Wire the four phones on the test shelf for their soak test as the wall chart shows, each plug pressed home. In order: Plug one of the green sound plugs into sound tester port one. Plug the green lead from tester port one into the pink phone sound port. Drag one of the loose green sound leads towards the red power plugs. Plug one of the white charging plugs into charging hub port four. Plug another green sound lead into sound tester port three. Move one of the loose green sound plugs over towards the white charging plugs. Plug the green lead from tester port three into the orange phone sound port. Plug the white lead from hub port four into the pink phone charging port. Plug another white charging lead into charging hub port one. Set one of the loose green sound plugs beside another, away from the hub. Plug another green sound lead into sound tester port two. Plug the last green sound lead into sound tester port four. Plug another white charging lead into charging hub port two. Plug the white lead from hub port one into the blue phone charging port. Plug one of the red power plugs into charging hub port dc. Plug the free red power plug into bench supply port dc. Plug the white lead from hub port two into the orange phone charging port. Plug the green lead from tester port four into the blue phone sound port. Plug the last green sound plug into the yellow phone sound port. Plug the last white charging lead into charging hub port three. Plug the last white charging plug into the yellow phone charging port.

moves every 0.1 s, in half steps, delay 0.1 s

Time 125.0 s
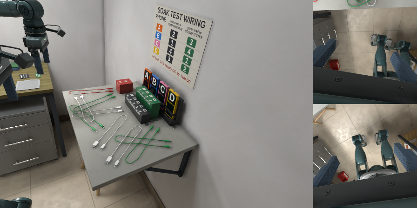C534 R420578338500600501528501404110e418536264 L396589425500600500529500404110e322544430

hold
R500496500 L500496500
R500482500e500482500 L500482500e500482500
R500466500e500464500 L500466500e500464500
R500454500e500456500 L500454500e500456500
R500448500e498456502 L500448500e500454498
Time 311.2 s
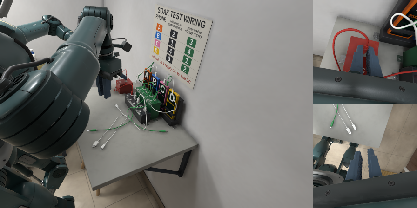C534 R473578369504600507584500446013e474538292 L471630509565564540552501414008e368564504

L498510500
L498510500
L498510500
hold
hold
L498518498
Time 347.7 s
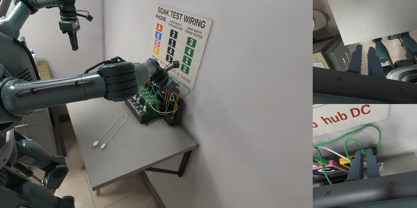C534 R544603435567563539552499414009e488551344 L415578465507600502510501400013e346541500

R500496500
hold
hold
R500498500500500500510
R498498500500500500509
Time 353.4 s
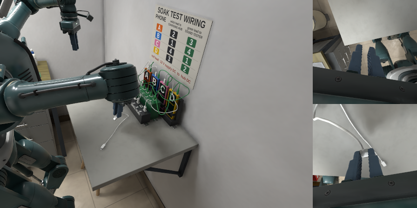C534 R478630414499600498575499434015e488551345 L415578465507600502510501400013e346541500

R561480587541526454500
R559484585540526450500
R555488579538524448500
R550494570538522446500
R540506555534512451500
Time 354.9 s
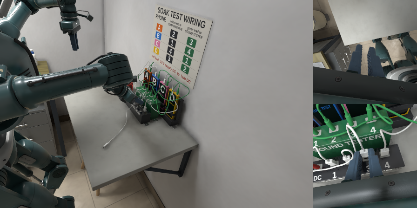C534 R502631447567562540551499414015e482554365 L415578465507600502510501400013e346541500

R500510498
R500510500
R500512500
R500512500
hold
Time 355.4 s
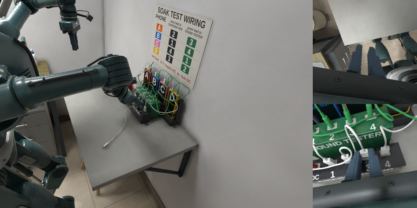C534 R502633447568561540551499414015e482556366 L415578465507600502510501400013e346541500

hold
R500518500
R500526500
R500530498
R498534498
R500528500
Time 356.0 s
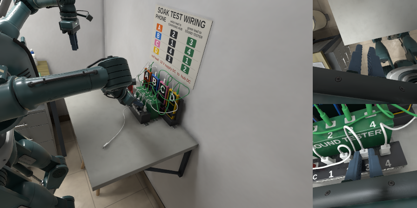C534 R502634447569560540551499414015e482558366 L415578465507600502510501400013e346541500

R502528500
R500518500
R500508500
R500502500
R500498500
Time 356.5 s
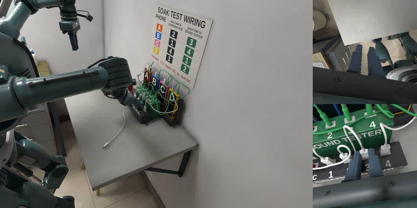C534 R502634447569561540551499414015e482557366 L415579465507600502510501400013e346541500

hold
hold
R500498500500500500510
R498498500500500500508
R491492493
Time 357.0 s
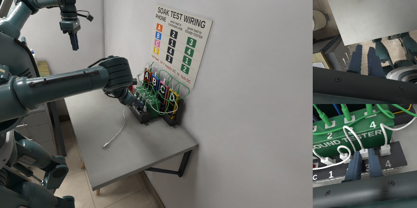C534 R502634447567562540551499414015e482557366 L415578465507600502510501400013e346541500

R478482483
R458468465495498507500
R444462445486496521517
R447480421469488539500
R453504404457478558500
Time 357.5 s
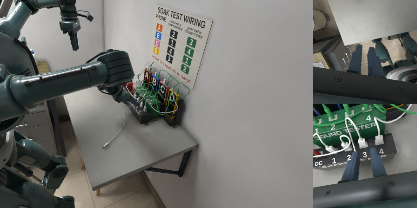C534 R494628440562569538553499415023e483550360 L415578465507600502510501400013e347541500

R457520399450474565500
R459526397446474564500
R461528397443474562500
R463528399439472559500
R464530407433470559500
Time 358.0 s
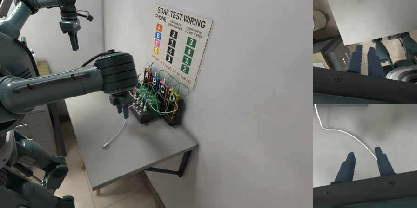C534 R482632413508599506571498430040e487546342 L415578465507600502510501400013e346541500

R467530420431472555500
R474534443438476545500
R484538464450480535500
R490534481470488519500
R493528489487494507500
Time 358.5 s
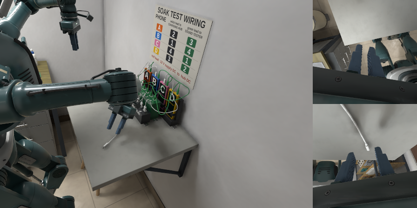C534 R474641394470581450586500449040e487562355 L415578465507600502510501400013e346541500

R499516494
hold
hold
hold
R492502483497500494467
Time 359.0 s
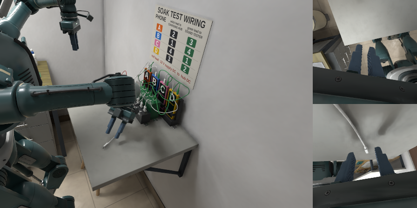C534 R474645393469577444588500452040e486566358 L415578465507600502510501400013e347541500

R486506466493498487500e503484492
R484506462492498483500e500478496
R486506466492498483500
R490508479493500487500
R499510492495500491500
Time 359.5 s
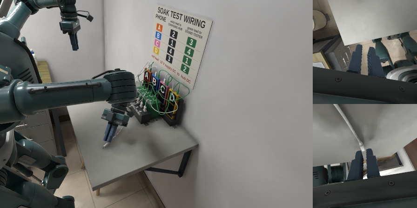C534 R470647385480577439587486453004e487562357 L415578465507600502510501400013e346541500

R500512500496500496500
R498510502e502518498
R496504502e503516494
R496504504e503514492
R494502503
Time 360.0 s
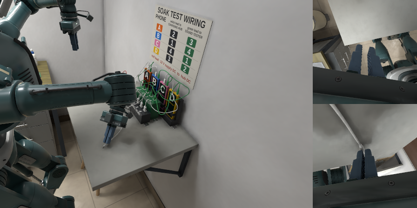C534 R470648385482576437587482453003e487565357 L415579465507600502510501400013e346541500

R492504503
R492504503
R494506503
R494506503502500504500
R496506502505500509500
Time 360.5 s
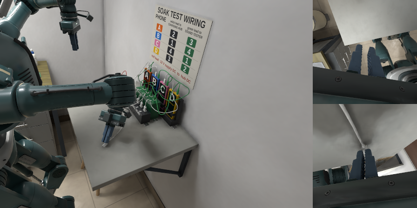C534 R468649386481576437587483453004e486566358 L415578465507600502510501400013e346541500

R498506500508500515500
R500506500512500521500
R500502502515500528500
R500500500517500528500
R502500498510500519500
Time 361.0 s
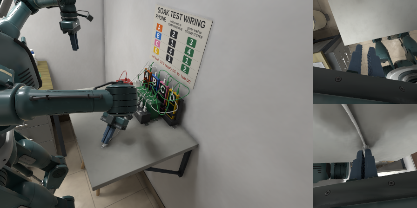C534 R467650386467577445588504453004e488569352 L415578465507600502510501400013e346541500

R502500498502500504495
R502502500493500487500
R500502500487500474500
R498502500483500470500
R500500500485500472500
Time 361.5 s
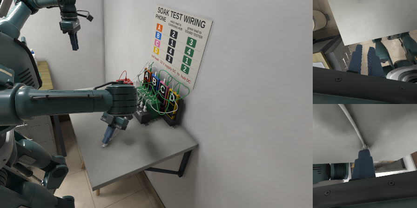C534 R467650386472577443588496453000e488569352 L415578465507600502510501400013e346541500

R504500498492500483500
R509500495498500496513
R509500495505500507500
R504500498508500517500
R500502500511500525500e509506475
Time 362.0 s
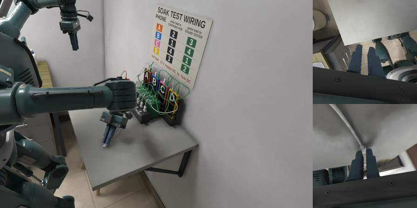C534 R469650385477577440588489453012e487568355 L415578465507600502510501400013e346541500

R502502498515500528500
R502502498517500530500
R500502500517500530500
R498500502510500519500
R494500503505500509500
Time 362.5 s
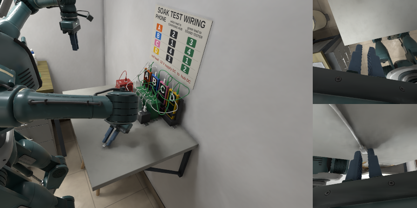C534 R469650385457576451587519454013e490571347 L415578465507600502510501400013e346541500

R494500503
R496500504498500498500
R496502502493500489500
R498506502490500481500
R498508502489500477500
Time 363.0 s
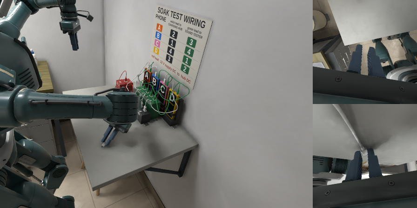C534 R468650386460576449587515453013e490572348 L415578465507600502510501400013e346541500

R500506500489500477500
R500506500492500485500
hold
hold
R500504500500500500493
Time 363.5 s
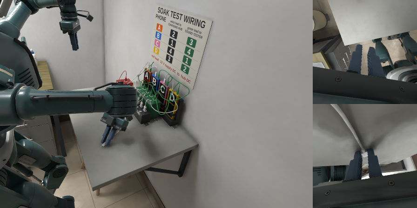C534 R468652386470577444588500453013e488570353 L415578465507600502510501400013e346541500

R500504500500500500493
R500504500500500500494
R500504500502500500495
R500504500502500502495
R500504500500500502495
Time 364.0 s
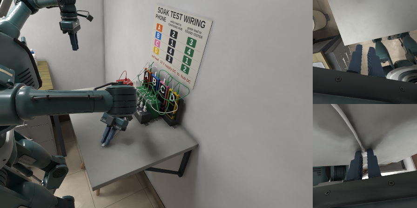C534 R467652386470577444588500453011e488570353 L415578465507600502510501400013e346541500

R500504500500500500500
hold
hold
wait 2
R504488500
R510466503500500500500
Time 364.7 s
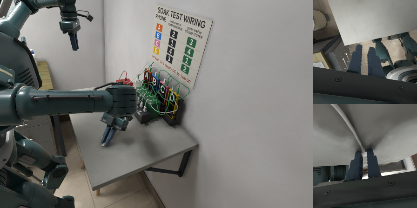C534 R467652386470577443588499453011e488570353 L415578465507600502510501400013e346541500

R522436515e500462498
R537416526e495450509
R551410544500502500500
R562410557502504498500
R569414568511506495500
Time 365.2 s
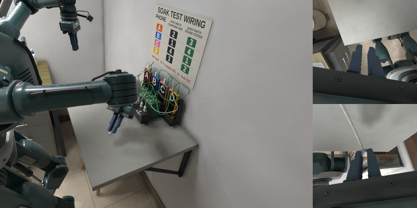C534 R475634392470577444588499452011e487561354 L415579465507600502510501400013e346541500

R572424573519508490500
R576430577526510483500
R578434579531512479500
R579438581535514476500e478470532
R581442582537516472500e477472528
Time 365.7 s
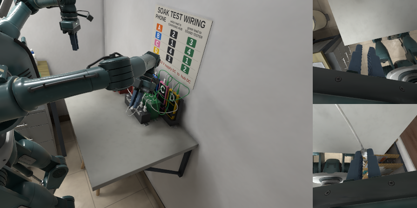C534 R496613411475589462583500445011e483554363 L415578465507600502510501400013e347541500

R584446580542518469500e484476518
R584450578544518463500
R582456574547520457500
R579462569550522451500
R572470558550524447500
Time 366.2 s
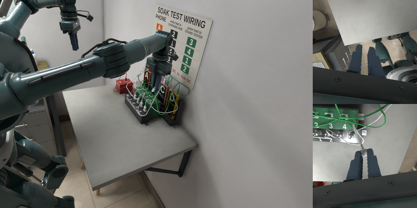C534 R518598432502600501573499431011e479547367 L415578465507600502510501400013e346540500

R563480545551524443500
R552492534549522441500
R544502523545520443500
R535518508533514455500
R531530495521508472500e510512485
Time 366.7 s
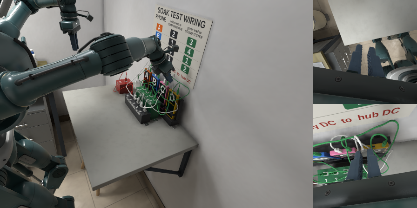C534 R535593443556576535555498416011e482539354 L415578465507600502510501400013e346541500

R525532489512504487500e514522487
R517526488e509516491
R507512493e504508496
hold
hold
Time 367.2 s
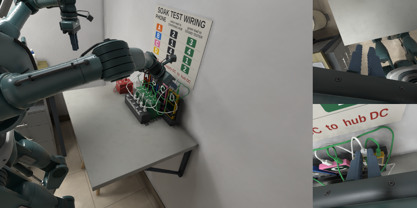C534 R540599441566564539551500414011e484542351 L415578465507600502510501400013e346541500

hold
hold
hold
hold
hold
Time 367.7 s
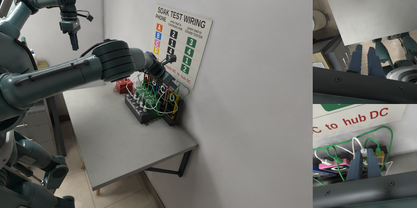C534 R540599441566564539551500414011e484542351 L415578465507600502510501400013e346541500

hold
R496496502500500498500
R492492503
R493496507
R494500513
R499508512
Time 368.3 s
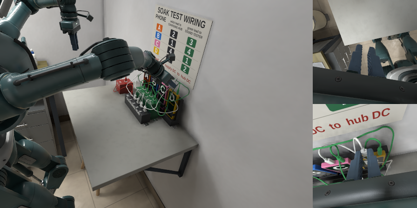C534 R539598442567563539551499414011e483541351 L415578465507600502510501400013e347541500

R503512506
R506512501
R502510498
R500506498
R500502498
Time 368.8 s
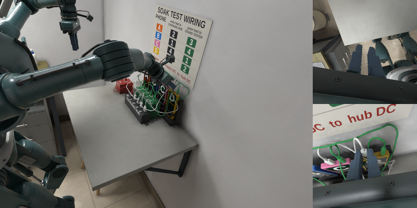C534 R539601443567563539551499414011e483543353 L415578465507600502510501400013e347541500

R505500494
R507500489
R508500487
R507500489
hold
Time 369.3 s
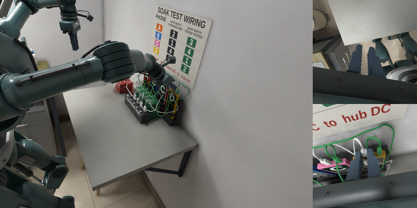C534 R540601442567563539552499414011e484543351 L415578465507600502510501400013e346541500

hold
R496498504
R495498506
hold
hold
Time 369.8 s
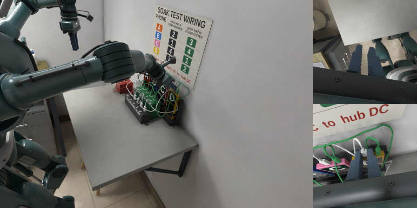C534 R540601441567563539551499414011e484543351 L415578465507600502510501400013e346541500

hold
R498500500502500498500
R496500498
R496502498
R498504498
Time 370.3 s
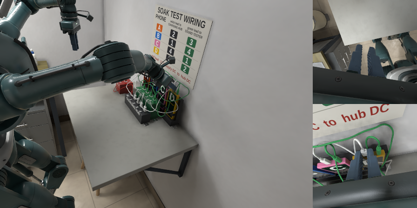C534 R540601441567562540551500414011e484543351 L415578465507600502510501400013e346541500

R502504500
R502504500500500500500
R504502502
hold
R506502503
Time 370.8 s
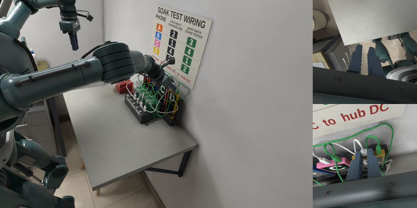C534 R540601441567562540551500414011e484543351 L415578465507600502510501400013e346541500

R507504505
R506504503
R502506502
R502508500
R500510500
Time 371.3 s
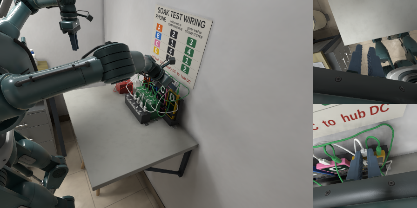C534 R540601441567562540551500414011e484543351 L415578465507600502510501400013e346541500

R500512500
R502514500
hold
hold
R502518502
R502522502e506518503
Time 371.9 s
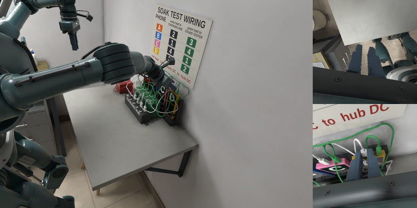C534 R540602441568561540551500414011e484544351 L415578465507600502510501400013e346541500

R502528502e508524499
R502534500e508524499
R504532502e506522503
R506526503
R504516502
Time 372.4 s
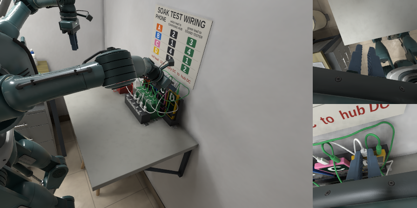C534 R540603442569560541551500414011e486547351 L414578465507600502510501400013e346541500

R500506500
R500500500
R500498500
R500496500
hold
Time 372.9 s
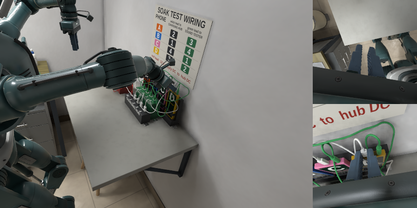C534 R541603442567562540551500414011e485546350 L415578465507600502510501400013e347541500

hold
R500498500500500500510
R498498500500500500508
R489492493
R476484485
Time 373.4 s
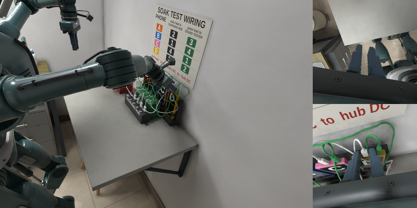C534 R540602441567563540551500414019e485546350 L415578465507600502510501400013e346541500

R451468474
R423458467500500502540
R394468472498496502540
R377488480498494502540
R371504485498494504540e484466498
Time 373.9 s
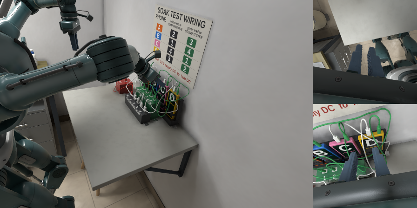C534 R520594435566563541553500415035e484538342 L415578465507600502510501400013e347541500

R368510489498494504540
R368512491496492504540
R372512492496492504540
R386510491498492504540
R406510491498492504535
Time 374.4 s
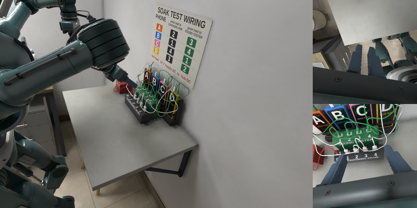C534 R485596433561566544559499419080e480531345 L415578465507600502510501400013e347541500

R436508495498494504500
R462504498498494502500
R482502500
hold
hold
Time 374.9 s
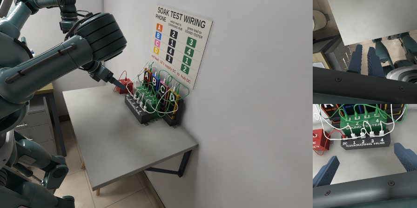C534 R472598432558567546563499422110e477529350 L415578465507600502510501400013e347541500

hold
hold
hold
hold
hold
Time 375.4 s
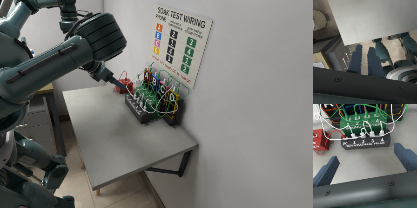C534 R472598432558567546563499422110e477529350 L415578465507600502510501400013e346541500

hold
hold
hold
hold
hold
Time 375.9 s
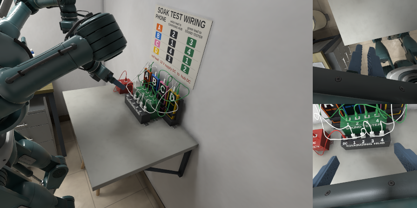C534 R472598432558567546563499422110e477529350 L415578465507600502510501400013e346541500

done
